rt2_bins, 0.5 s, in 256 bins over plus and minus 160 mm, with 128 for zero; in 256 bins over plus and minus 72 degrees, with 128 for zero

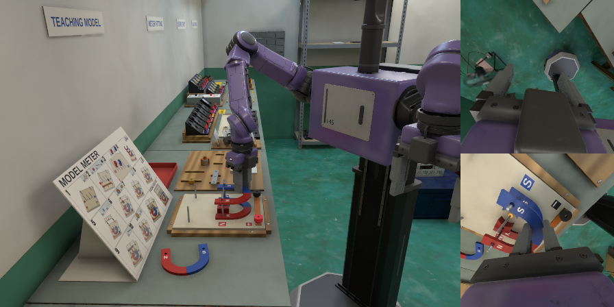R 445 -106 77, 0 0 -100, -97 -22 0, 26. L 417 446 276, 0 0 -100, 0 -100 0, 94. Base. Camera 947 730 558, -45 -82 -35, -87 49 -2

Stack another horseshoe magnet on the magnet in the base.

0 128 128 112 128 128 128 254 128 128 128 128 128 128 0 128 128 128
